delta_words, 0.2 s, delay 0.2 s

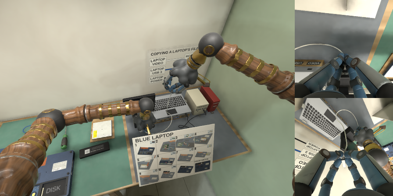R 121 484 527, -36 91 21, -91 -30 -30, 11, tips 0 -15 179, 14 1 178, 2 15 179, -21 -1 179. L -23 804 467, -5 99 12, -49 8 -87, 0, tips 0 8 182, 10 1 184, 1 -8 183, -12 4 184. Base. Camera 863, 0 73 68, 100 0 0

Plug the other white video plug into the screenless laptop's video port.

R right 0 close 3t500501500i501500500m498498499r502501499 L left 2 away 10 tipaway 0t500472483i458499474m499540475r542496473 B500500500
